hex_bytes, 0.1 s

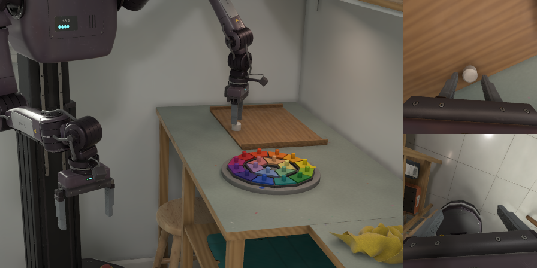R -251 654 1265, 0 100 0, -79 0 -62, 110. L 141 636 2001, -1 100 0, -33 0 -94, 46. Base. Camera 1465, 1 33 94, 100 -3 0

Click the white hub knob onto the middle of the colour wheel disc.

8008008008008008000007FC80082E80080080093E800800800
